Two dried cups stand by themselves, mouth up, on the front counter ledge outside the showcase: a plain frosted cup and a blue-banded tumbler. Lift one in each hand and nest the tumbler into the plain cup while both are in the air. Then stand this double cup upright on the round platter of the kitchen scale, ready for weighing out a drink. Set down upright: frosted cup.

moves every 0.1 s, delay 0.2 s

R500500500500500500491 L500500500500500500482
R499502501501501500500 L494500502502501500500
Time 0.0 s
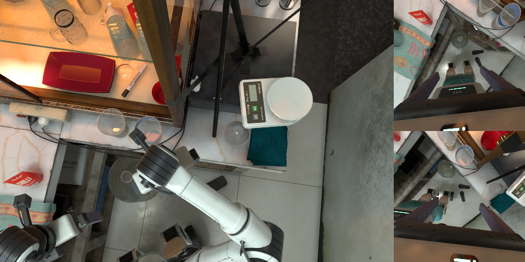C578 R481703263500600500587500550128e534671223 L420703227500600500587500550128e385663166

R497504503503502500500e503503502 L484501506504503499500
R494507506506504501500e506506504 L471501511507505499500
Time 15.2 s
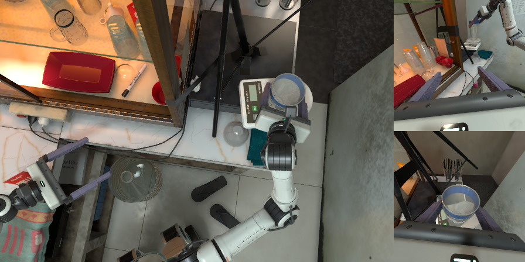C578 R567708326528557577594502465092e562734238 L426721277576536554558500418114e357674171

R523512512501505498500
R511516506
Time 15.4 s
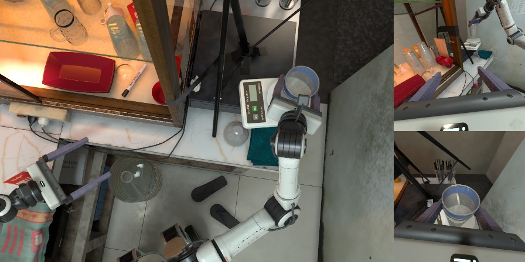C578 R576709330533557575591501459092e562733239 L426721277576536554558500418114e357674171

R503513503
R501509501
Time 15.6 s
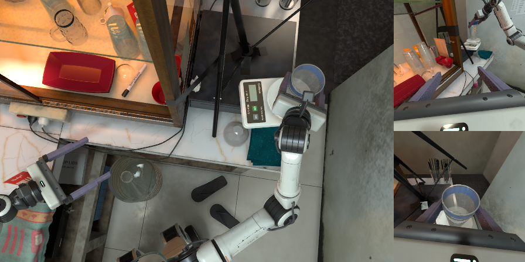C578 R579713332535556575591500458092e562736238 L426721277576536554558500418114e357674171

R500504500
hold
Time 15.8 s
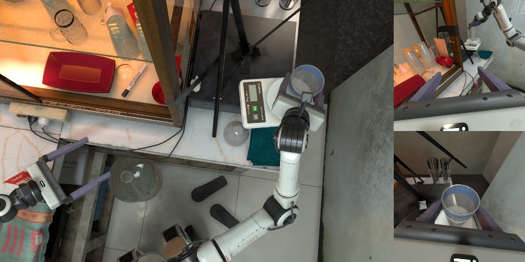C578 R579714332535555575591500458092e562738238 L426721277576536554558500418114e357674171

hold
hold
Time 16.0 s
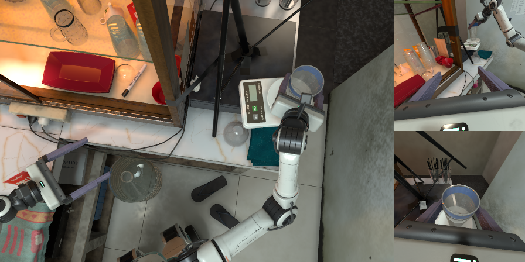C578 R579714332535555575591500458092e562738238 L426721277576536554558500418114e357674171

R501504500499500501534
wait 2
R500502501
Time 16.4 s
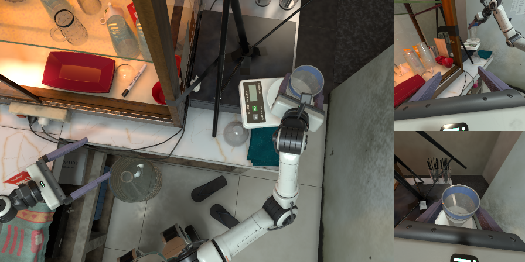C578 R579714332535555575591500458092e562738238 L426721277576536554558500418114e357674171

hold
hold
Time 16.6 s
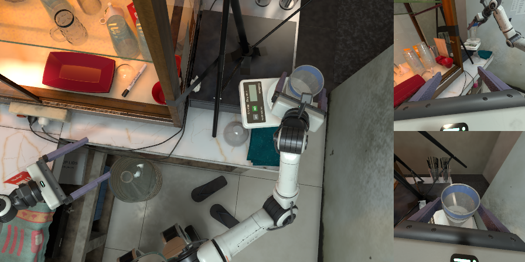C578 R579715332535556575591500458126e562739238 L426721277576536554558500418114e357674171

R500498499
R498494494
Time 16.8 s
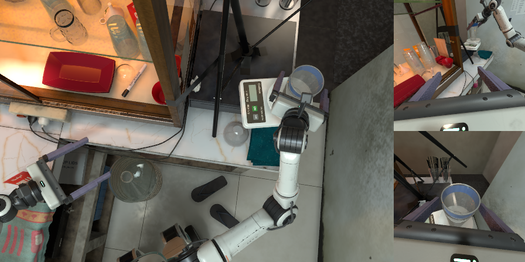C578 R579715332535556575591500458126e562738238 L426721277576536554558500418114e357674171

R494488487
R490481478
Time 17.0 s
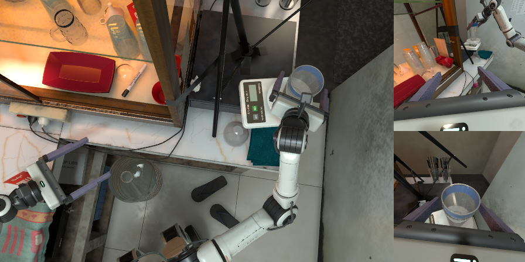C578 R579715332535556575591500458126e562738238 L426721277576536554558500418114e357674171

R487476472
R486475471
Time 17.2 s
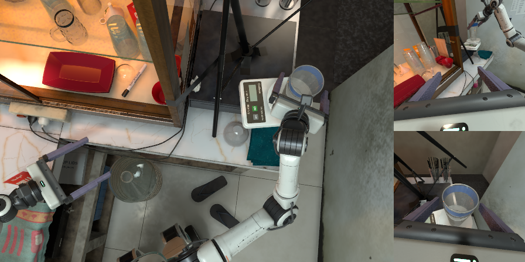C578 R577711328535556575591500458126e562737238 L426721277576536554558500418114e357674171

R487476473
R490482479
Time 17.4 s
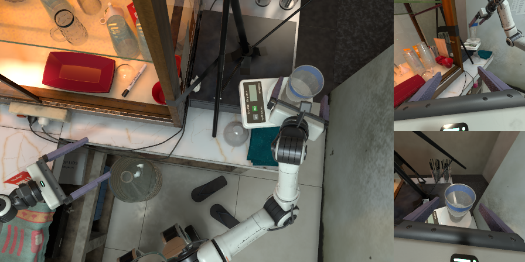C578 R574706322535556575591500458126e562734238 L426721277576536554558500418114e357674171

R494488486
R497494493
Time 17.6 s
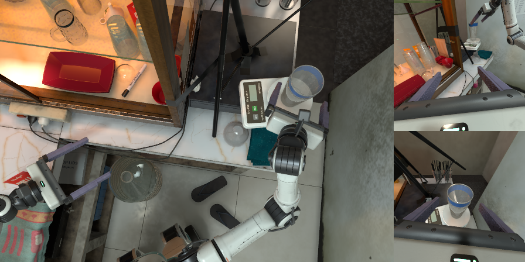C578 R571701316535556575591500458126e562731238 L426721277576536554558500418114e357674171

hold
hold
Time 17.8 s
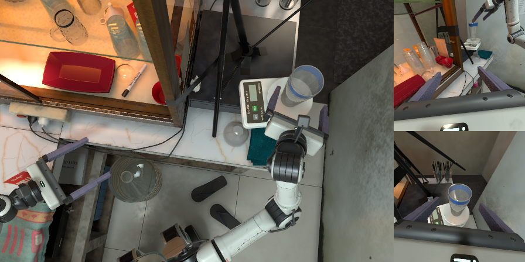C578 R570699313535556575591500458126e562730238 L426721277576536554558500418114e357674171

hold
hold
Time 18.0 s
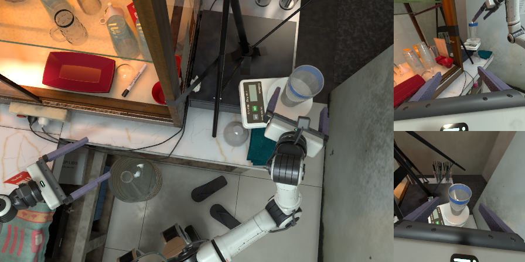C578 R570698313535556575591500458126e562730238 L426721277576536554558500418114e357674171

hold
hold
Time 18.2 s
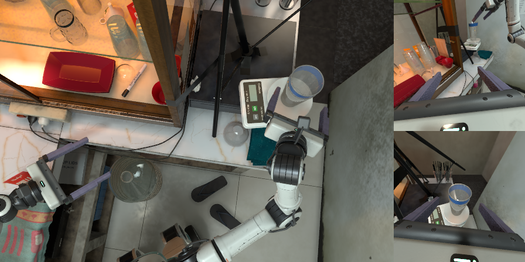C578 R570699313535556575591500458126e562730238 L426721277576536554558500418114e357674171

hold
hold
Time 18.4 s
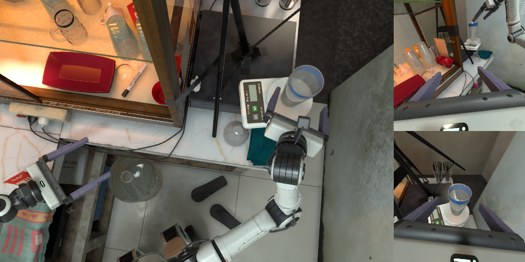C578 R570699313535556575591500458126e562730238 L426721277576536554558500418114e357674171

hold
hold
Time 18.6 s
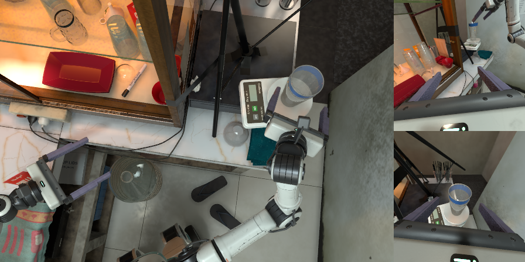C578 R570699313535556575591500458126e562730238 L426721277576536554558500418114e357674171

done
